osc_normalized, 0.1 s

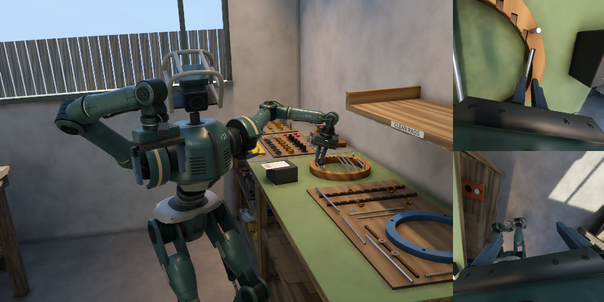R 383 -323 315, 0 0 -100, 0 -100 0, 110. L 108 614 59, -17 -22 -96, -61 -74 28, 12. Base. Camera 1203 -693 623, -78 55 -28, 59 80 -7

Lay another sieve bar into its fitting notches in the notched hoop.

[0.000, 0.000, 0.000, 0.000, 0.000, 0.000, -1.00, 0.058, -0.095, 0.004, 0.010, -0.010, 0.013, 0.79, 0.000, 0.000, 0.000]
